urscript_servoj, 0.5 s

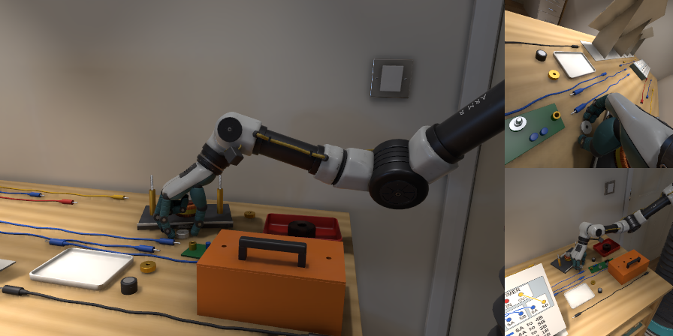R joints 30 34 78 43 -72 -19, 564 -449 835, 0 0 -100, 98 20 0, 30, tips 15 24 124, 23 69 125, 6 69 125, -10 40 66, -21 39 60. Torso joints 322. Base. Camera 454 262 1138, -4 -97 -23, -100 3 3
servoj([0.5226, 0.6010, 1.3632, 0.7559, -1.2509, -0.3287])
rq_move(175)
set_thumb([0.015, 0.024, 0.124])
set_index([0.023, 0.069, 0.125])
set_middle([0.006, 0.069, 0.125])
set_ring([-0.010, 0.040, 0.066])
set_little([-0.021, 0.039, 0.060])
set_torso([0.322])
set_base([0.000, 0.000, 0.0000])

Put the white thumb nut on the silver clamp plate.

servoj([0.5225, 0.6010, 1.3641, 0.7557, -1.2514, -0.3281])
rq_move(213)
set_thumb([0.015, 0.030, 0.124])
set_index([0.023, 0.061, 0.125])
set_middle([0.006, 0.063, 0.125])
set_ring([-0.010, 0.040, 0.067])
set_little([-0.021, 0.039, 0.059])
set_base([0.000, 0.000, -0.0002])
